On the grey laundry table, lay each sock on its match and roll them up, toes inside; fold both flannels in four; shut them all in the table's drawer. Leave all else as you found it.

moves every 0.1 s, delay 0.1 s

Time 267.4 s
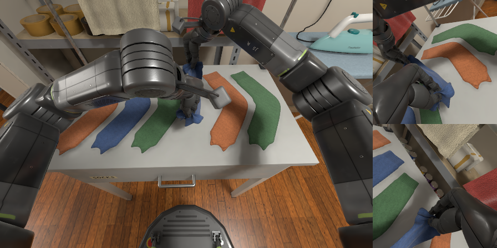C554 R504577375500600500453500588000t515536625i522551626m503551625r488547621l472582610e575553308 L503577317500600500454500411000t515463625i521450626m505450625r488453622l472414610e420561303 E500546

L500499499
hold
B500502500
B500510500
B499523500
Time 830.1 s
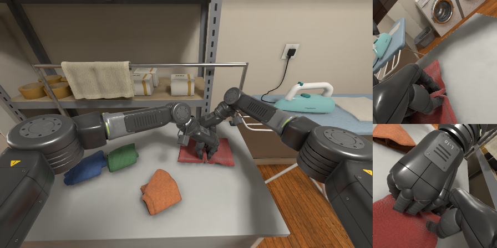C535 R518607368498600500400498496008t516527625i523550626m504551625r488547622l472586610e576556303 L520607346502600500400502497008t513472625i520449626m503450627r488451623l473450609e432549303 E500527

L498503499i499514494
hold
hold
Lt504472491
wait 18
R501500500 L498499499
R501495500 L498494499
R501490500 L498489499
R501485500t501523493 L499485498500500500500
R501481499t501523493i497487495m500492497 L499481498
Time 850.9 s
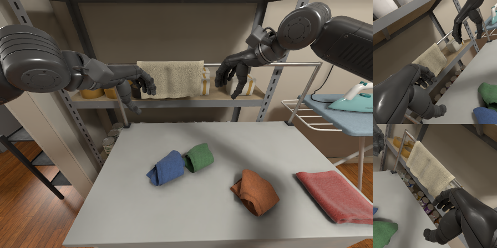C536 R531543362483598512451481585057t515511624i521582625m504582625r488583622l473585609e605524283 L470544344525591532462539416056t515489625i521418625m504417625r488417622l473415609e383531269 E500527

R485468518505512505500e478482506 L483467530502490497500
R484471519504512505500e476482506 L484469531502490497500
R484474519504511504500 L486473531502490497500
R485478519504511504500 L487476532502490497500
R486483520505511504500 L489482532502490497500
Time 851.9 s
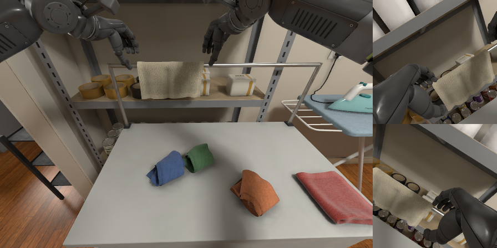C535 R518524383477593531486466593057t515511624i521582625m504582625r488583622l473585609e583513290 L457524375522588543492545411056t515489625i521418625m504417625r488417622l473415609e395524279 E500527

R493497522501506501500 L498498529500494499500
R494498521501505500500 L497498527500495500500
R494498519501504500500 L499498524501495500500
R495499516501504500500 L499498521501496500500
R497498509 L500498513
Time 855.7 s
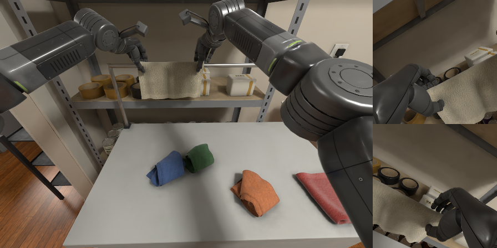C536 R511537402480595524497475597035t515521624i521571625m504571625r488571622l472574609e553523299 L458537400518589542503543410033t515478624i521430626m504429626r488428622l473427609e411527291 E500527

Rt500503500i500495500m500495500r500494500l500495500 Lt500496500i500506500m500506500r500505500l500505500
Rt500504500i500495500m500495500r500494500l500495500 Lt500496500i500506500m500506500r500505500l500505500
Ri500495500m500495500r500494500l500495500 Lt500496500i500507500m500506500r500505500l500505500
Rt500504500i500494500m500495500r500494499l500494500 Lt500495500i500508499m500507499r500505500l500504500
Rt500504500i500494500m500495500r500494499l500494500 Lt500495500i500509499m500507499r500505500l500504500
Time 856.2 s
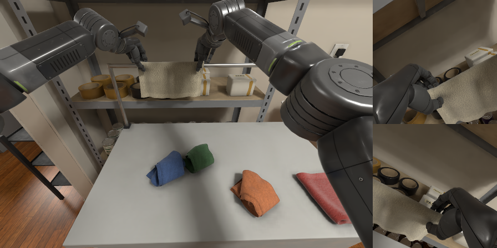C536 R511537402480595524497475597023t515526624i521563626m504563625r488562622l472567609e553523299 L457537400518589542503543410021t515472624i521436626m504437626r488436622l473435609e411527291 E500527

Ri500493500m500495500r500494499l500494500 Lt500494500i500504499m500508499r500506500l500504500
Rt500505500i500492499m500494499r500494500l500494500 Lt500497499i500506498m500504498r500506500l500505500
Rt500506500i500494499m500493499r500493499l501494500 Lt500491498i500509498m500506498r500502499l500507500
Rt500502500i499496499m500493499r500498499l501494500 Lt500488497i500511497m500507497r500503499l500506500
Rt500506499i499493498m500497499r501496498 Ll500501500
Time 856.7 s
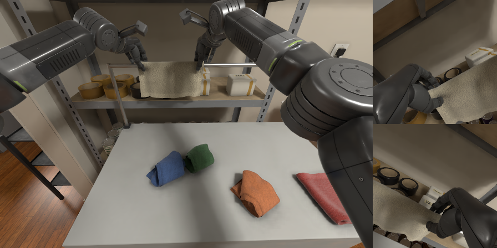C536 R511537402480595525497474597018t515527625i522560627m504559627r487558623l472557610e553523298 L457536400518589543502543410019t515472625i521438627m504438627r487442623l473443609e411527291 E500527

Rt500511497i499490497m500496497l500498499 Ll500502499
Rt500512497i499489497m500495497l501497499
Rm500495498 Ll500501500
Rl501498499
hold
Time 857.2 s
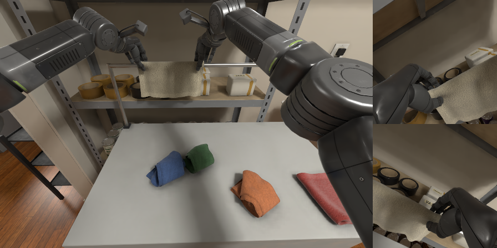C536 R511537402480595525496474597017t515527625i521559627m504559626r487558623l472556610e553523298 L457536400518589542502543410018t515472625i522438627m503439627r487442622l472443609e411527290 E500527

hold
hold
Rl501499500
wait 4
R501500495
hold
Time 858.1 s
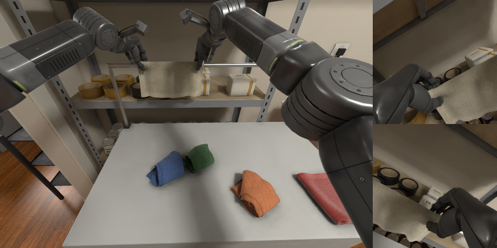C536 R511537402480595525496474597017t515527625i521559627m504559627r487558623l472557610e553523298 L457536400518589543502543410018t515471625i522438627m503439627r487442623l473443610e411527290 E500527

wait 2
R501499495 L502499497
R501498495 L502498496
R501497495l500498499 L502497496
hold
R501496494 L501496495r501503499l500502499
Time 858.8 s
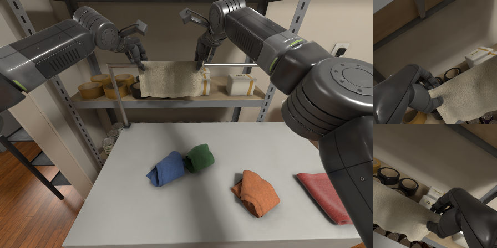C536 R511536402480595524496474597017t515527625i521559627m504559627r487558623l472556610e553523298 L458536399518589542502543410018t515472625i522438627m503439627r487442623l473443610e411527290 E500527

R501495494
R501494494 L502495495
L502494494l500501500
R501493493
L502493494
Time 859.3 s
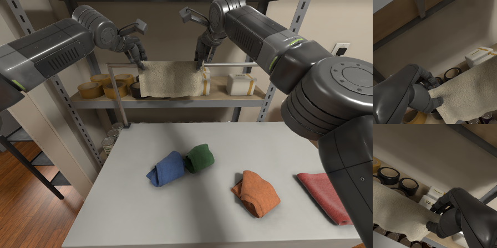C536 R511536402480595524496475597017t515527625i521559627m504559627r487558623l472556609e553522297 L457536399518589542502542409018t515472625i522438627m503439627r488442623l472443609e411527290 E500527

R501492493 L502493494m501506497
R501492492 L502492493
R501491492
L501494494l500501500
R501493493
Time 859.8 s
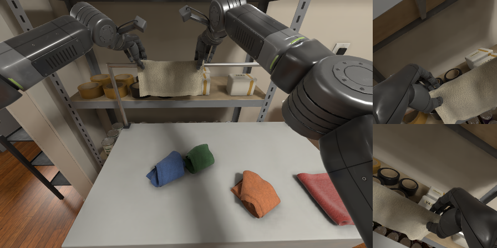C536 R511535401480595524497475597019t514526625i521560627m504560627r487559623l472555609e553522297 L458534398518589543502543410016t515470625i522440626m504438627r488442623l472444609e411526289 E500527

Rr501495498 L501500497t501492498
R500500496t501510498 L501501499l500501500
L501502500
R500503498r500497499 L501501500
Rm500495498 L501500499
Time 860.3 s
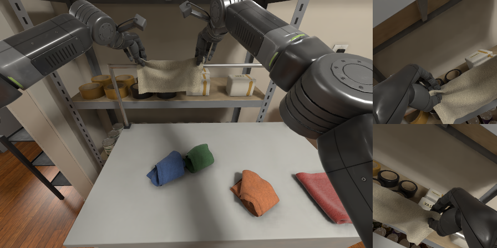C535 R511532402480595525497473596007t515535623i521555626m504559626r488557622l472555609e552521298 L458533398518589543502543410006t516464624i521445625m504442625r488445622l473445609e411526291 E500527

R500502497 Ll500501500
Ri500494498 L501499498
R500501497
R501500497i500494498m500496499 L501498498
L501498498
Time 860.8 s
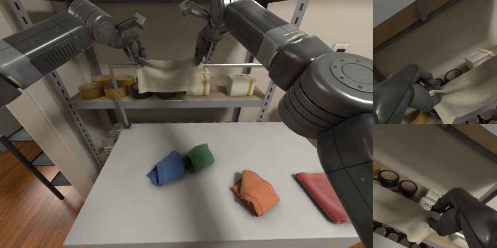C535 R511532402480595525497474596005t515535624i521554626m504557625r487556622l472555609e551521298 L458532398518589542502543410005t516464624i521445625m504442625r488445622l473446609e411526291 E500527

R501499496t500505499 L501497497
R501499496 L501496497
R501498496 L501496497
R500498497m500496499 L501495497
R500497497i499494499 Lm500502500
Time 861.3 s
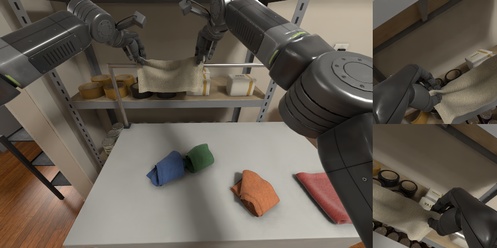C536 R511531401480595525497474597004t515535624i521553626m504556626r488555622l472555609e551521298 L458532398518589542503542410005t516464624i521445625m504443625r488445622l473447609e411525290 E500527

hold
Rt500506498i500493498r500499500 L501498498t500496499
Rt501508498m501497499 Li499504499m500502499
Ri500494498 Lt500495499
hold
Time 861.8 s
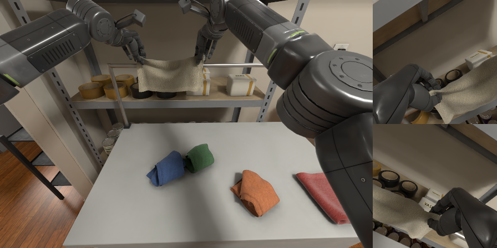C536 R510531401480595524497475597004t515534624i522551626m504554625r488554622l472555609e550520298 L458531397518589542503543410005t515464624i521445625m504444625r488445622l473447609e411525290 E500527

Rr500499500 Li500504499m500502499
Rm500497499 Li500505499
R502500496 Lm500503499
Lt500494498
Rr500499500
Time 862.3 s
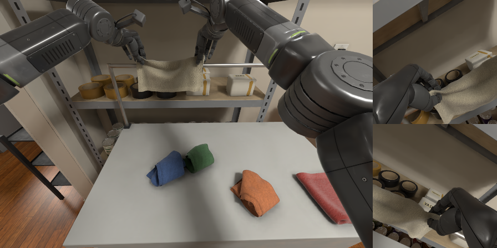C536 R511531400480595524497474597003t516534624i522552626m504553625r488553622l472555609e551520298 L458531397518589542503543410004t515464624i521446626m504445625r488445622l473447609e411525290 E500527

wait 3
Rr500499500
hold
Rt500512497i499492497m500496499 Lt501491497i500506498m500503499r500501500l500501500
Rt501517495i498489496m500495498r500498499 Lt501485495i500509497m501505498r500502499
R501498497501500500500t501519493i498488495m500494497 L501497498t502484494i499510496
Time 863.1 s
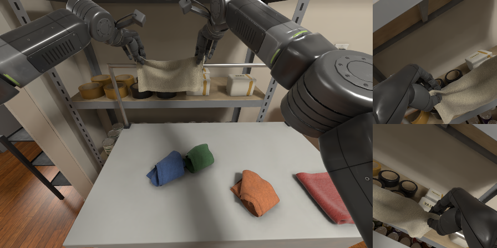C536 R511531400480595524497474597003t516534625i522552626m504553626r488552622l472555609e552520298 L458531397518589542503543410004t515464624i521446625m504445625r488445622l473447609e411525290 E500527

R501495494502500500500 L501494496l500501500
R502492491503500500500i499487495e519492496 L500490493t501484494m500505498
R502489489505500501500 L500488491501500500500
R503488488505500501500 L500487489l500501500
R502486487505500501500 L500486490501500500500
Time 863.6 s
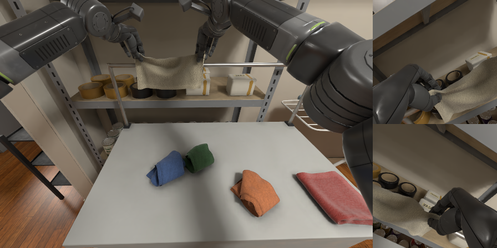C536 R511528398480593529497470595002t515535624i521552626m504552625r487550621l472555609e558517296 L457528395518588543503543410003t515463624i520446625m504446625r488447621l473448609e410524289 E500527

R502485487505500500500 L501484490501500500500
R501484487505500500500 L501482489l500501500
R502483486505500500500 L501481488501500500500
R502482485505500500500 L500481487e498491494
R502482484506500500500 L500482486501500500500l500501500e497490493
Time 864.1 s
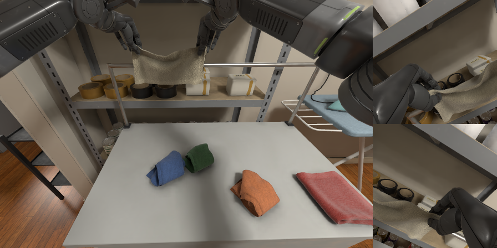C536 R511521393480591537497462592002t515535624i521552626m504552625r487550621l472555609e568513293 L457520391518588544503545410003t515463624i520446625m504446625r488447621l473449609e409521287 E500527

R502484483506500500500 L500484484
R503487482505500501500 L501487483501500500500
R503490480503500500500 L502490480
R504492477502500500500 L502492477
R504493474 L503493474501500500500
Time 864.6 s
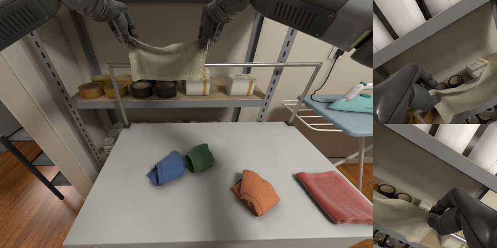C536 R512515385480588544497455589002t515535624i521552626m504552625r487550621l472555609e576508289 L458514383518587546503546411003t515463624i520446625m504445625r488447621l473450609e405517283 E500527

R504494473e518492487 L505494474
R505496475e516493488 L506496475
R506499478e515495489 L506499478
R508505480 L508506480498500501500
R509511482498499500500 L509512483
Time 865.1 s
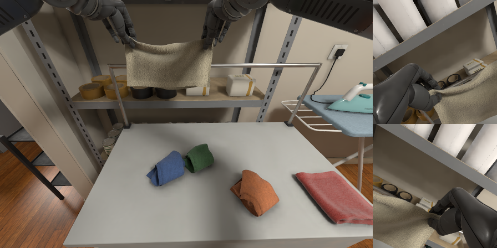C535 R515513374479587545497454589002t515535624i521552626m504552625r487550621l472555609e584505284 L460513372518587546503547412003t515463624i520446625m504445625r488447621l473450609e400517279 E500527

R511517483 L511517484498500500500
R512521485498500500500 L512521485498500500500
R512523487498500500500 L513523487497500500500e497504500
R512523490497500500500 L512523491497500500500e499503501
R512522494 L512522495e501505504
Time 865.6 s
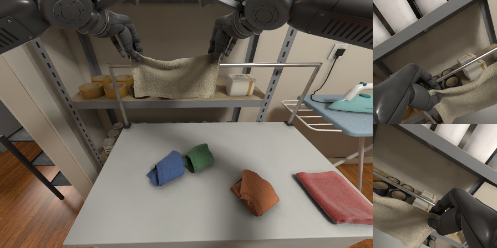C535 R520523367479588542497457590002t515535624i521552626m504552625r487550621l472555609e594508280 L465523365518588543503543410003t515463624i520446625m504445625r488447621l473450609e397518278 E500527

R513521497498500500500 L512521497498500500500e503504505
R512520499 L513520499
R513519499499500500500 L512518499
R512518499499500500500 L513518499499501500500
R512518500498500500500e509507498 L512518499
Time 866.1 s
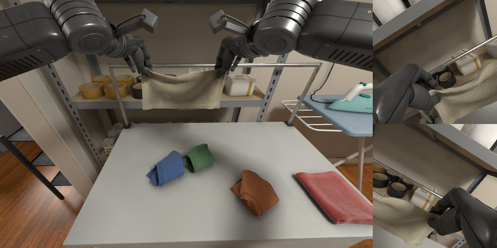C535 R525533366479589540497459591002t515535624i521552626m504552625r487550621l472555609e600512279 L471533365518589541503541409003t515463624i520446625m504446625r488447621l473450609e398520280 E500527

R512518500 L513518499499500500500
R512517500 L512517500499500500500
R512517500 L511516500499500500500
R511516501499500500500 L511516501499500500500
R510516500 L511516501
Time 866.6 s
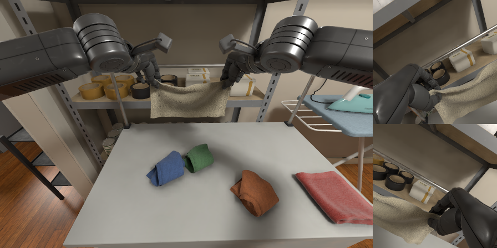C535 R531542367479590538497460592002t515535624i521552626m504552625r487550621l472555609e605517278 L476542365518590539503540408003t515463624i520446625m504446625r488447621l473450609e400523283 E500527

R510514501 L511515501499500500500
R511514501 L510514501
R510514501499500500500 L510513501
R509513501 L509512501e506503505
R508512501e503503499 L508511501499500500500e507502504
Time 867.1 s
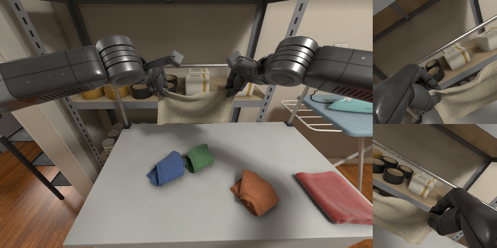C535 R536550368479591537497462592002t515535624i521552626m504552625r487550621l472555609e609521278 L482549366518591538503539408003t515463624i520446625m504446625r488447621l473450609e403526286 E500527

R507511501 L507511501e507502505
R506507501500500500500 L506508501
hold
hold
hold
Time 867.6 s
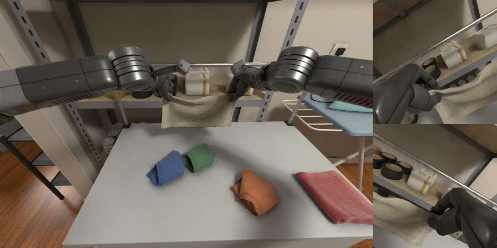C536 R539554369479591536497462593002t515535624i521552626m504552625r487550621l472555609e610523277 L484554367518591537503538407003t515463624i520446625m504446625r488447621l473450609e406526288 E500527

hold
R500499499
R500499499
L498499499
hold
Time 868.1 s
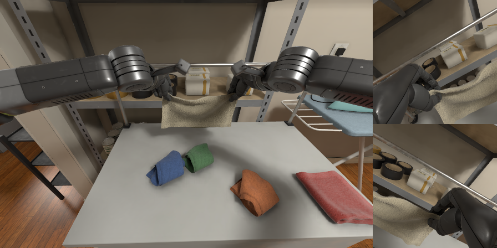C536 R539554369479591536497462593002t515535624i521552626m504552625r487550621l472555609e611523277 L484553367518591537503538407003t515463624i520446625m504446625r488447621l473450609e406526288 E500527

hold
hold
hold
hold
hold
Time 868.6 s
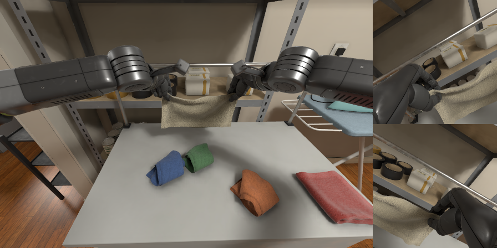C536 R539554369479591536497462593002t515535624i521552626m504552625r487550621l472555609e611523277 L484554367518591537503538407003t515463624i520446625m504446625r488447621l473450609e406526288 E500527

hold
B500494500
B500484500
B500471499
B500460499
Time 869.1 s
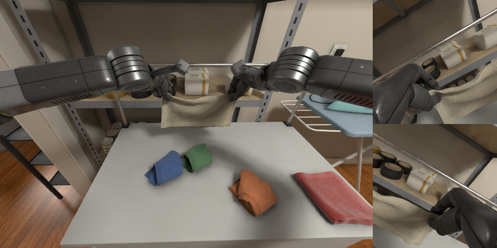C536 R539554369480591536497462593002t515535624i521552626m504552625r487550621l472555609e611523277 L484554367518591537503538407003t515463624i520446625m504446625r488447621l473450609e406526288 E500527

L506498499 B499450498
B499443499
B500438498
B500435498
B500434498
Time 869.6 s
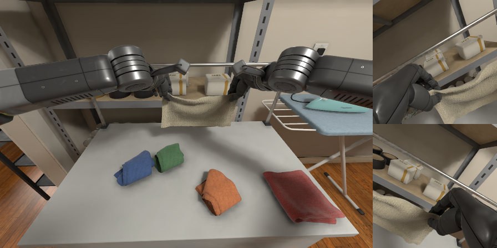C535 R539554369479591536497462593002t515535624i521552626m504552625r488550621l472555609e608523277 L484553367518591538503538407003t515463624i520446625m504446625r488447621l473450609e403526288 E500527

B499436499
B500439499
B500446498
B500453498
B499464499
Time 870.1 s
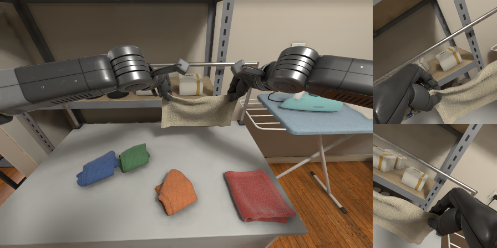C536 R539554369479591536497462593002t515535624i521552626m504552625r487550621l472555609e607523277 L484553367518591538502538407003t515463624i520446625m504446625r488447621l473450609e402526288 E500527

L496499499500500499500 B500475500
R496498498500500499500 B500487500
R496498499
hold
hold
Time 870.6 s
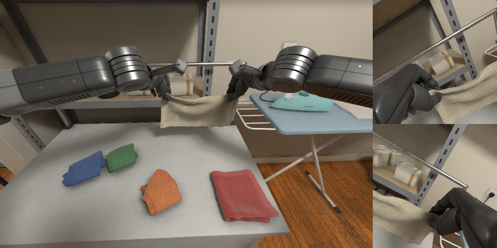C536 R538554369480591536497463593002t515535624i521552626m504552625r487550621l472555609e610522277 L483554367518591537503538407003t515463624i520446625m504446625r488447621l473450609e405527288 E500527

hold
hold
hold
hold
hold
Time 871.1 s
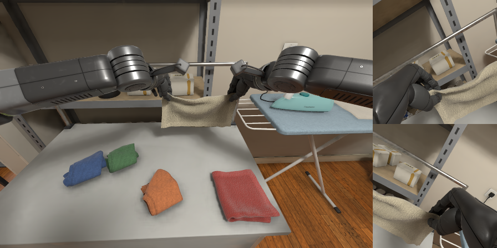C536 R539554369480591536497463593002t515535624i521552626m504552625r487550621l472555609e610523277 L484553367518591537503538407003t515463624i520446625m504446625r488447621l473450609e405526288 E500527

hold
hold
hold
hold
hold
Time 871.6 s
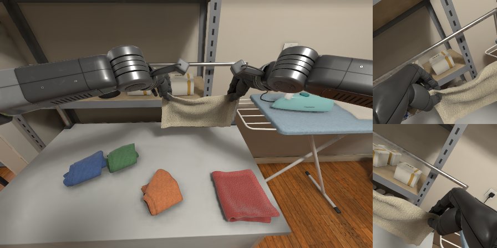C536 R539554369480591536497463593002t515535624i521552626m504552625r487550621l472555609e610523277 L484553367518591537503538407003t515463624i520446625m504446625r488447621l473450609e406526288 E500527

R501501504 L501502503
R502504509501500500500 L502505508501500500500
R504508514 L503508513
R505509516502500500500 L503509516502500500500
R505511517 L504511516
R505512517502499500500 L504513517502499500500
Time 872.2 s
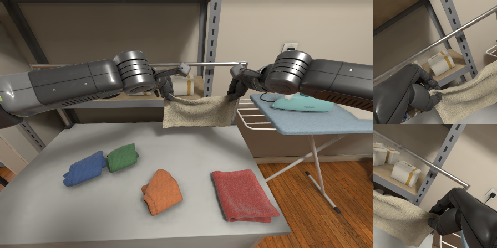C536 R540557374480591537497462592002t515535624i521552626m504552625r487550621l472555609e609525279 L485556372518591538503539408003t515463624i520446625m504446625r488447621l473450609e408528290 E500527

R505514517502499500500 L504514517502499500500
R506514518503500500500 L504515517502499500500
R505515517503500500500e496509508 L503515516503500500500e509509507
R505515516504500500500e497510508 L503516515504500500500
R505515514504500500500e496512507 L503516514504500500500
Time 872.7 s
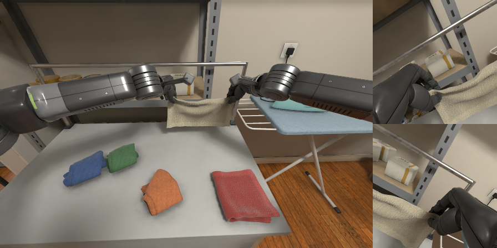C536 R543564383479589540496459591002t515535624i521552626m504552625r488550621l472555609e608529282 L487564380517589541503541409003t515463624i520446625m504446625r488447621l473450609e412533294 E500527

R505515512504500501500e497512507 L503515512504500500500
R504514510503500500500e498513506 L503513510503500500500
R504512507503500500500e499510504 L502511507503500500500
R502509500503500500500 L501509500503500500500
R500509493503500500500 L499509493503500500500
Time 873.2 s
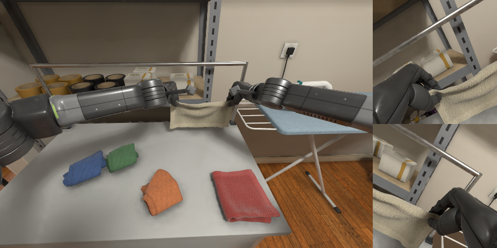C536 R545571389479587545496454589002t515535624i521552626m504552625r487550621l472555609e607535285 L489571386517587546503546411003t515463624i520446625m504445625r488447621l473450609e415538296 E500527

R499509488503500500500 L499509488503500500500
R499510486504500500500 L499510486504500500500
R499511485504500500500 L499512484504500500500
R500513483504500500500 L499513483504500500500
R499513481 L499513482
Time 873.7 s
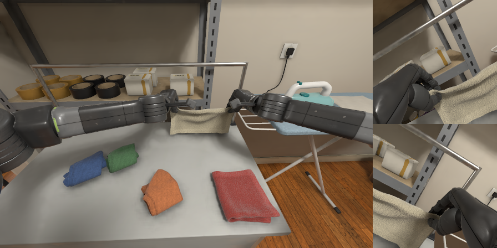C536 R545577385479584549496449586002t515535624i521552626m504552625r488550621l472555609e611540283 L489576382517584551503551414002t515463624i520446625m504445625r488447621l473450609e412542296 E500527

R499513480 L499513480
R499512479 L499513479e494505498
R499513477 L499513477e495504498
R500514476 L500514477
R500514477 L500514477
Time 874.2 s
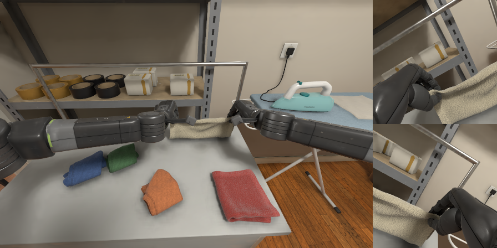C536 R546583375479583551496447585002t515535624i521552626m504552625r487550621l472555609e617546279 L489583373517583553503553415002t515463624i520446625m504445625r488447621l473450609e409546294 E500527

R499515477e509508491 L499516477
R499515478e507507492 L499515477
R499516477e507508492 L499516477
R500516478e506509492 L499515479
R499517478 L499518479
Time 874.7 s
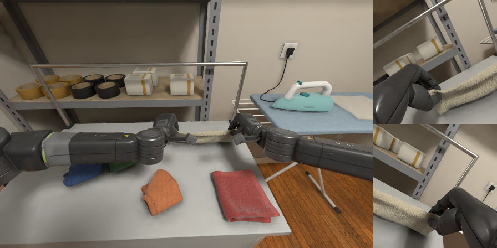C536 R546591365479583551496447584002t515535624i521552626m504552625r488550621l472555609e621550274 L489590362517583553503553415002t515463624i520446625m504445625r488447621l473450609e406550293 E500527

R499516480 L499516480
R499516480 L499516480
R499516481 L499516481e500508500
R500514482 L500515482
R500514483 L500514483
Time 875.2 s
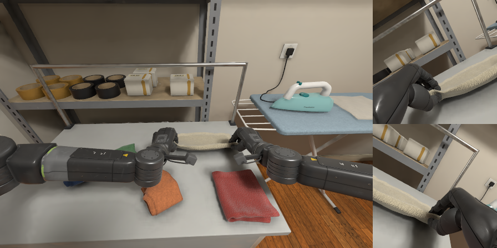C535 R546599356479583551496447585002t515535624i521552626m504552625r487550621l472555609e624556271 L489599353517583553503553415002t515463624i520446625m504445625r488447621l473450609e404555293 E500527

R499512485 L500512484
R499511486 L499511486
R499510487 L499511487
R500508489 L499508489
R499505493 L499505492
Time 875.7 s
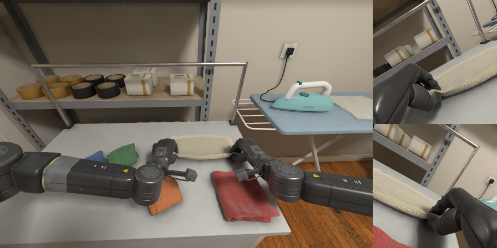C536 R546606349479583551496447585002t515535624i521552626m504552625r487550621l472555609e626559268 L489605346517583553503553415002t515463624i520446625m504445625r488447621l473450609e404560293 E500527

hold
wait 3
Rt501513496i499490496m501496498 L500499500
Rt500509498i499492497m501497499r500501500
Rt500510498i499491497m500496499
hold
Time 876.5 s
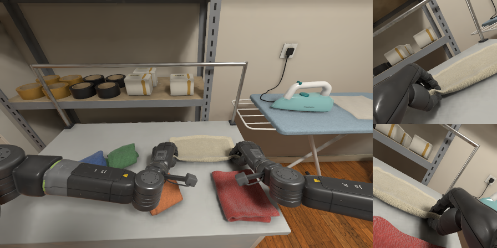C535 R546607347479583551496447585002t516535624i522553626m504552625r487550621l472555609e626560267 L489607345517583553503553415002t515463624i520446625m504445625r488447621l473450609e404561293 E500527

Rt500511496i499489496
Rt501514496i498488496m501495498
Rt501516495i498488495m501494497
Rt501517494i498487495
Rt502519493i498486495m500493497
hold
